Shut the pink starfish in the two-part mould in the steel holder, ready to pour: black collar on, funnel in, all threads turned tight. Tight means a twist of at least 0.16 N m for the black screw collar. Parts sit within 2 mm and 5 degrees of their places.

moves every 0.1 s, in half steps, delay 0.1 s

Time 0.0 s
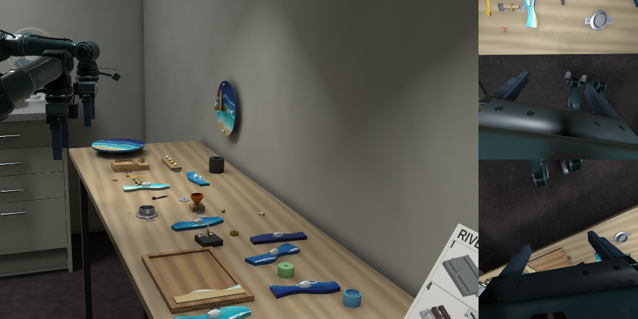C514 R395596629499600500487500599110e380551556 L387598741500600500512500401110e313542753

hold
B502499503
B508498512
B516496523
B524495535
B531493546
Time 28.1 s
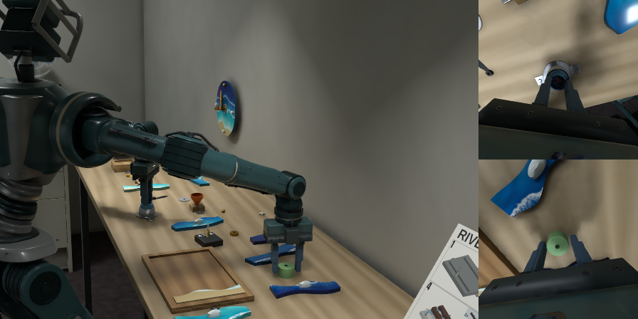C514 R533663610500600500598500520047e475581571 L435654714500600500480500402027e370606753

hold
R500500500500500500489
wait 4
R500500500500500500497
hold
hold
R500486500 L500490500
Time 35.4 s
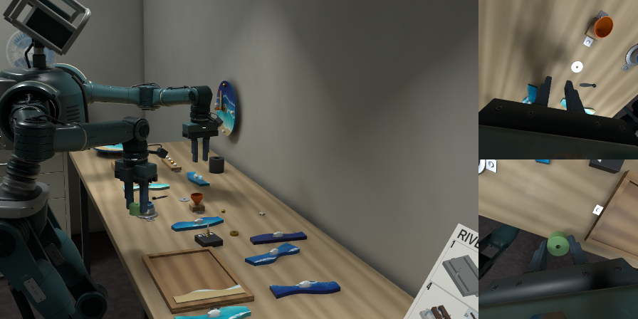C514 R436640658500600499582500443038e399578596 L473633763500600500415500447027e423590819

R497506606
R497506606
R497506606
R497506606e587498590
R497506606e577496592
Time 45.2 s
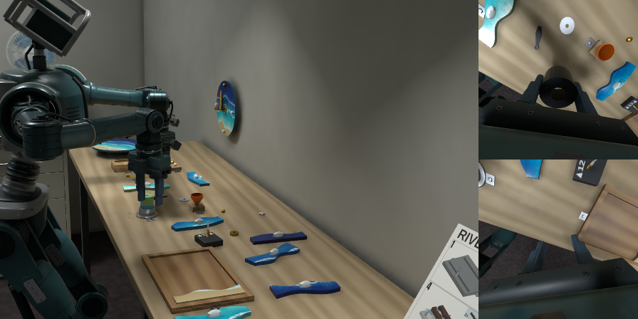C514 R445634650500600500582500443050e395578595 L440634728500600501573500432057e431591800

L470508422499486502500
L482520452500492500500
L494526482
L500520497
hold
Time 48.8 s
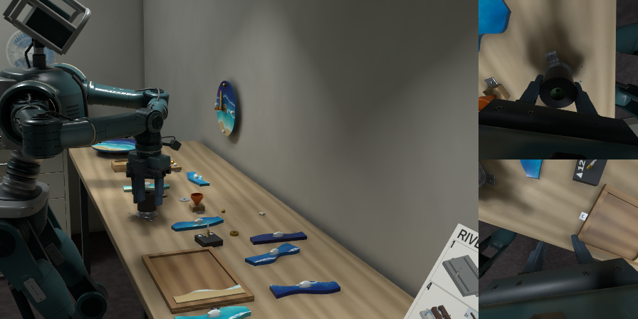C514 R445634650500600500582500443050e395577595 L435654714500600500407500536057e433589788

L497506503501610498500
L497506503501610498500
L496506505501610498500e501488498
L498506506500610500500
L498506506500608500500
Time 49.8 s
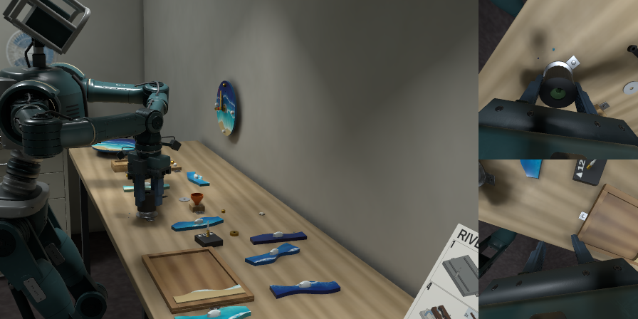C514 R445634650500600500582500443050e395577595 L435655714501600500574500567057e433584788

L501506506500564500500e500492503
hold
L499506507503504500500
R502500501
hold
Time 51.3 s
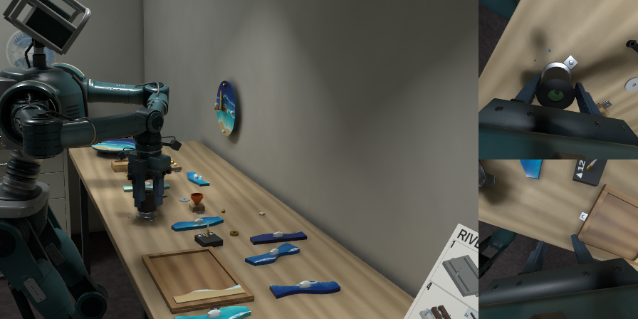C514 R445634650500600500582500443050e395577595 L435655715501600500548499588066e433585788

L500500500500392500500
L501500498500392500500
L500500500500394500500
L500500500500394500500
L501500498500394500500e500506497
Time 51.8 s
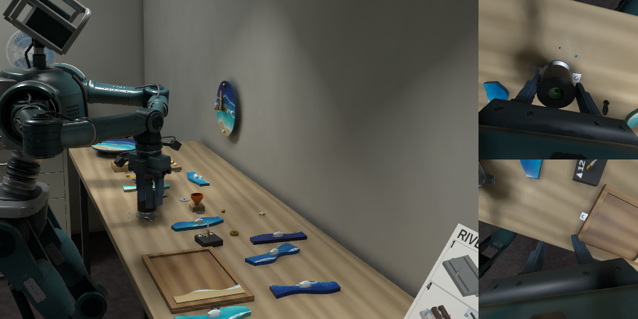C514 R445634650500600500582500443050e395577595 L435655715501600500452500588066e433587789

L500500500500394500500
L498500499500394500500
L498500499500392500500
L501500498498394499500
L500502500500394500500e499508502
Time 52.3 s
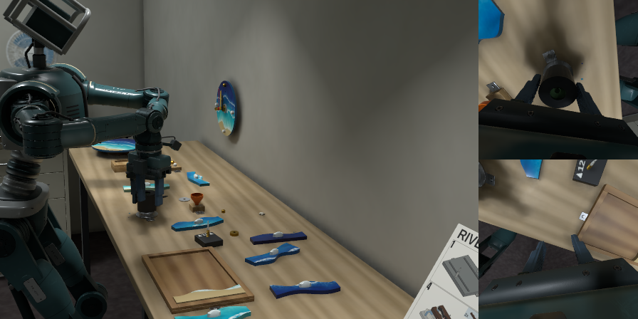C514 R445634650500600500582500443050e395577595 L435655714501600500400501506066e432590789

L500500500500394500500
L501500498500394500500
L500500500500394500500
L500500500500394500500
L500500500498394499500e497512500
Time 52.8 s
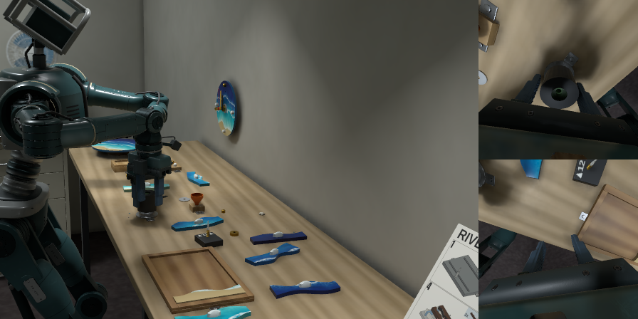C514 R445634650500600500582500443050e395577595 L435655714501600500441501420066e432594789

L500500500500394500500
L498500499500394500500
L500500497500394500500e497514500
L501500498500400500500
L500500500498438499500
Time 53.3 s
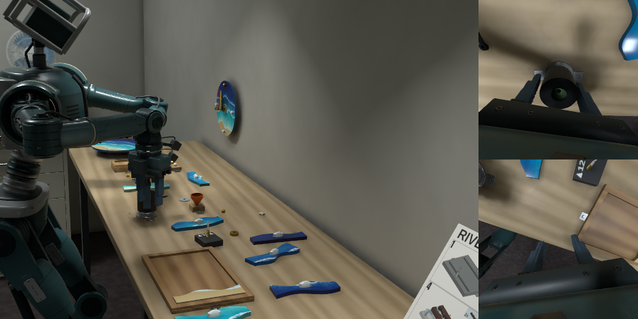C514 R445634650500600500582500443050e395577595 L435655714501600501534501406066e431598789

L500500500498478499500
hold
L500500500500500500489
hold
hold
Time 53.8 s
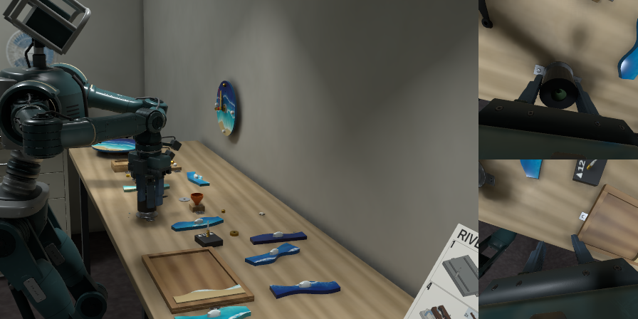C514 R445634650500600500582500443050e395577595 L436655714501600500543500410057e431598789

L499500502502502501496
L499500502502508501500
L499500502500542500500
L499500502500580500500
L499500502502600501500e505478497
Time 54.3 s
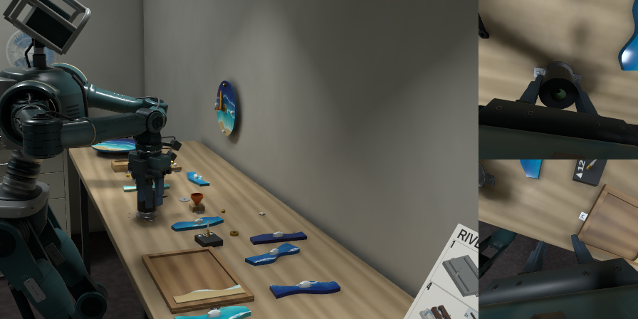C514 R445634650500600500582500443050e395577595 L436655714501600500514500401057e431597789

L499500502502604501500
L499500502501604498500
L499500502501602498500
L500500503503602500500
L499500504503602500500e504478498
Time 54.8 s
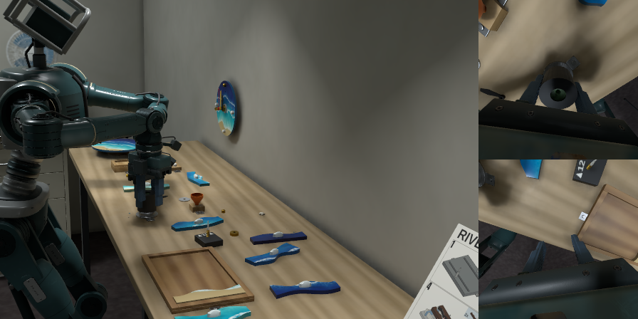C514 R445634650500600500582500443050e395577595 L435655714501600500427500431057e432593789

L499500504503604500500
L499500504503604500500
L500500503501602498500
L500500503501602498500
L500500503501604498500e503484497
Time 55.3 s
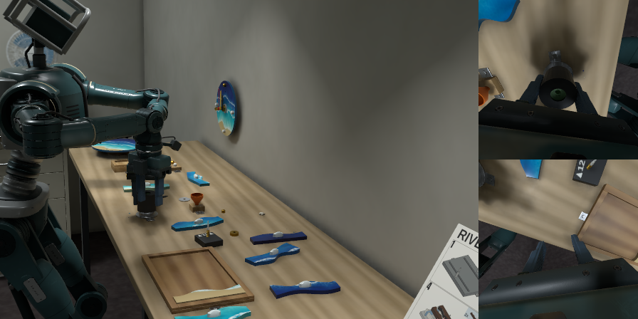C514 R445634650500600500582500443050e395577595 L435656714501600500402500520057e433590788

L500500503501604498500
L502500504500602500500
L502500504500602500500
L502500504500602500500e501486498
L502500504500604500500
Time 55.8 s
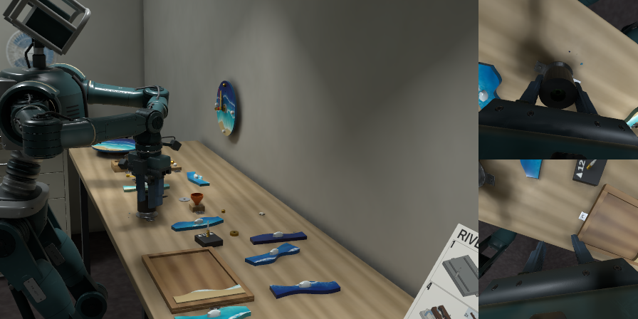C514 R445634650500600500582500443050e395577595 L435656714500600500460500592057e433587788

L502500504500604500500
L502500504500602500500
L502500504500602500500e501486498
L500500503500602500500
L500500503500602500500
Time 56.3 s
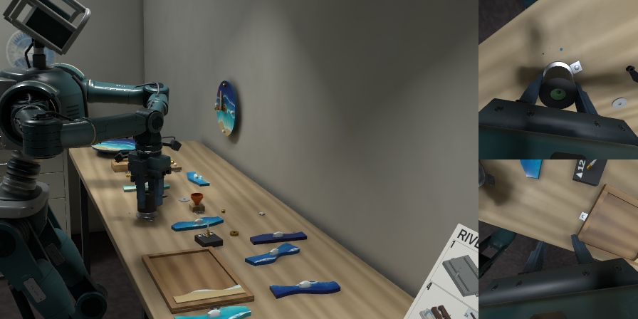C514 R445634650500600500582500443050e395577595 L435656714501600500552499585057e433584787

L500500503500596500500
L500500503500560500500
L500500503500522500500
hold
hold
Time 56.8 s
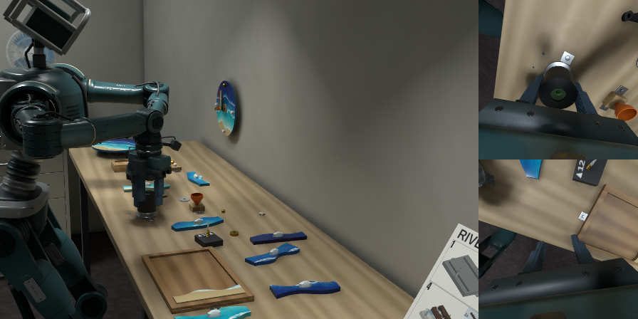C514 R445634650500600500582500443050e395577595 L435656714501600500585499553057e433584787

L500500503500500500510
L500500503500500500509
hold
L501500498
L501500498500494500500
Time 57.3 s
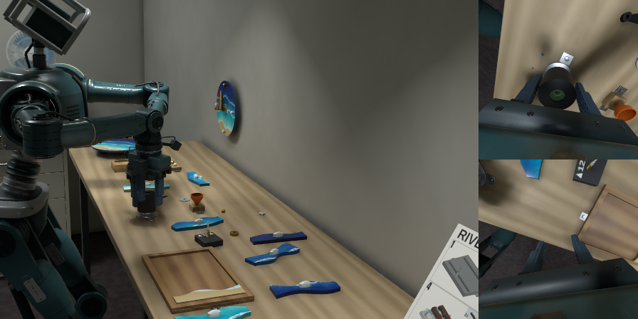C514 R445634650500600500582500443050e395577595 L435656714501600500585499553066e433584788

L500500500500458500500
L500500500500418500500e500500500
L500500500500400500500
L500500500500398500500
L500500500500398500500
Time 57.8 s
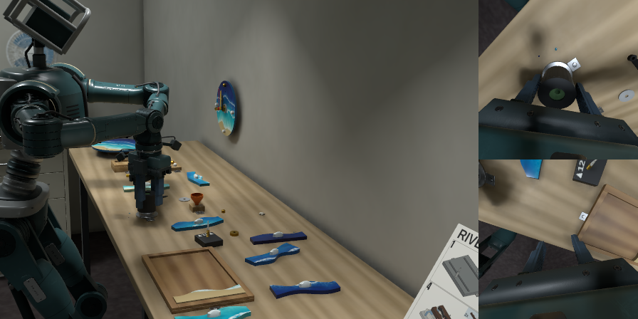C514 R445634650500600500582500443050e395577595 L435656714501600500531500595066e433585788

L500500500500400500500
L500500500501400498500e500502500
L500500500501398498500
L498500499500398500500
L500500500498398499500
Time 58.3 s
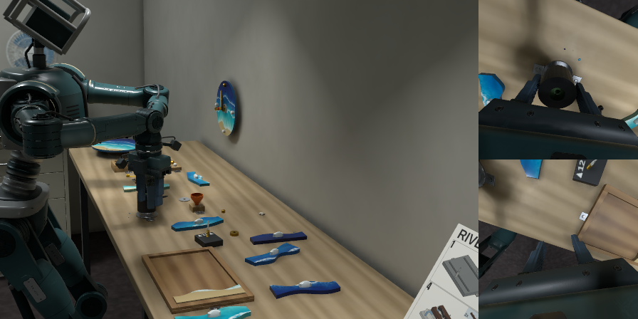C514 R445634650500600500582500443050e395577595 L435656714501600500441500580066e433587788

L500500500500398500500
L500500500500398500500e499508502
L501500498500398500500
L500500500500398500500
L500500500500398500500e499508502
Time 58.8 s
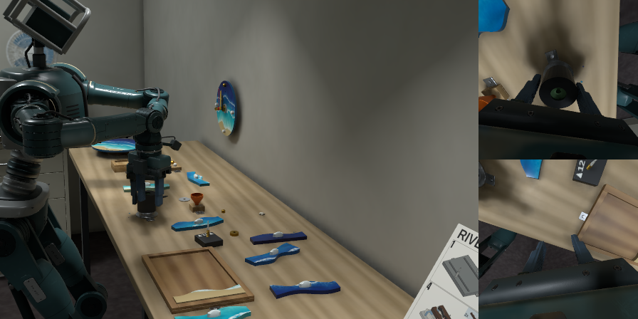C514 R445634650500600500582500443050e395577595 L435656714501600501400501497066e432591788

L500500500498398499500
L500500500498398499500
L500500500500398500500
L500500500500398500500e498510499
L501500498500400500500
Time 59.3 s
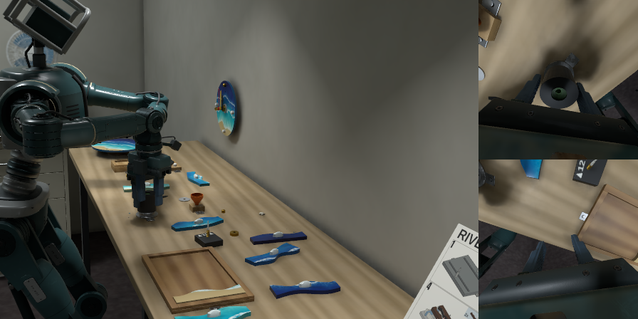C514 R445634650500600500582500443050e395577595 L435656714501600500445501416066e432594789

L500500500500400500500
L500500500500398500500
L500500500498398499500
L500500500498406499500e497510503
L500500500500440500500
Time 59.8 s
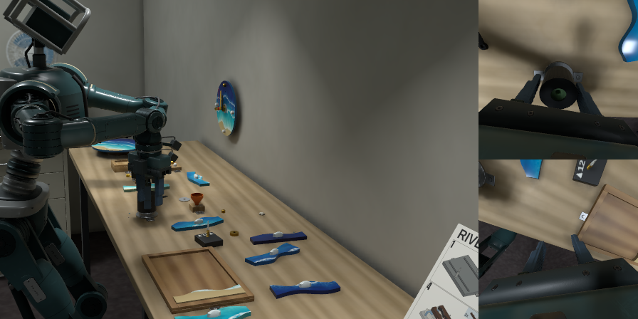C514 R445634650500600500582500443050e395577595 L435656714501600500534500406066e431598789

hold
L498500499
L498500499500500500489
hold
hold
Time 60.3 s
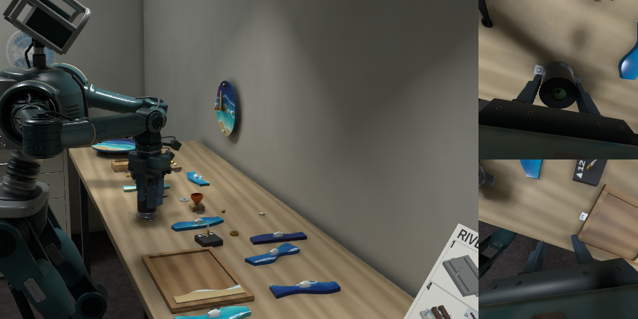C514 R445634650500600500582500443050e395577595 L435656714501600501543500410058e431598789

hold
L502500501500508500500
L502500501500544500496
L500502503500580500500
L500502503500598500500
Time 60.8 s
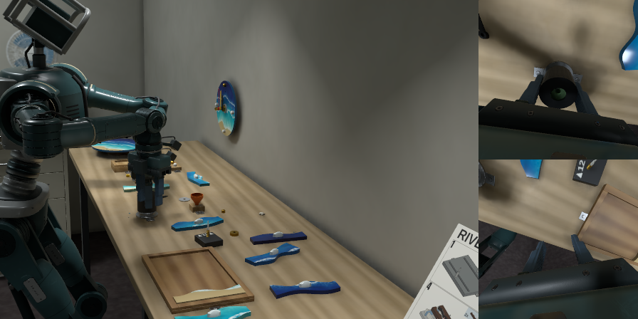C514 R445634650500600500582500443050e395577595 L435656714501600500513500401057e431597789

L500502503500602500500
L500502503502602501500e504480498
L500502503502600501500
L500502503502602501500
L500502503502602501500
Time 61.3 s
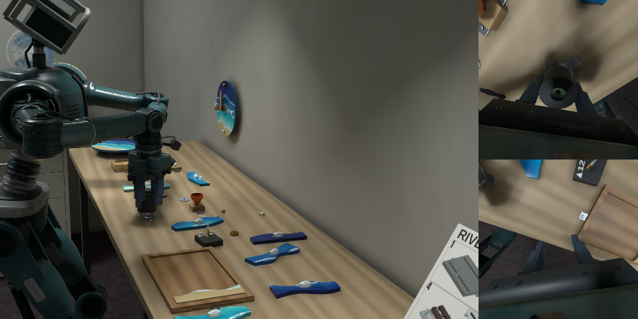C514 R445634650500600500582500443050e395577595 L435656714501600500427501432057e432593789

L500502503502602501500e504480495
L500502503503602500500
L500502503503602500500
L500502503503602500500
L500502503501602498500
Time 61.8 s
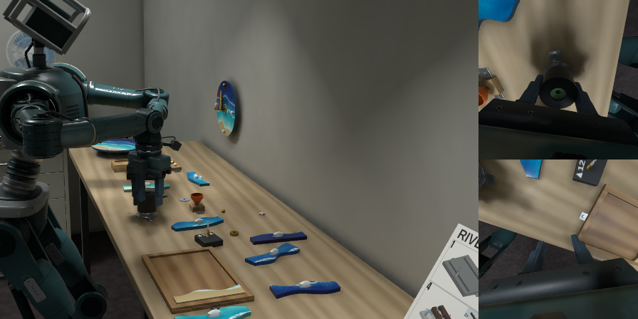C514 R445634650500600500582500443050e395577595 L435656714501600500402501521057e433589788

L500502503500602500500
L500502503501602498500e502486494
L500502503501602498500
L500502503500602500500
L500502503500602500500
